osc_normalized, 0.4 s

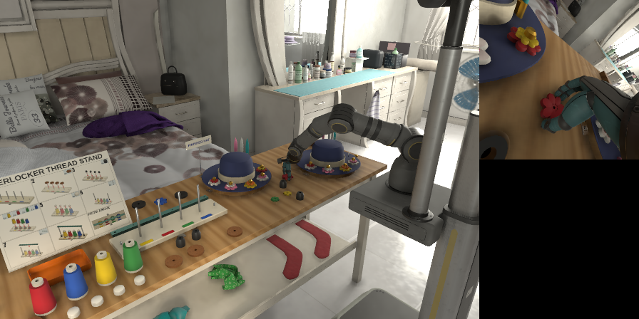R 600 63 12, 0 -1 -100, 85 -53 0, 51, tips 13 7 105, 20 70 106, 5 71 105. Base. Camera -484 1195 784, 72 -56 -40, -62 -78 -2

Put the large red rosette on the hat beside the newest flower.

[0.000, 0.000, 0.000, 0.000, 0.000, 0.000, 0.13, 0.000, 0.040, -0.006, -0.004, 0.009, -0.001, 0.000, 0.007, -0.005, 0.000, 0.000, 0.000]
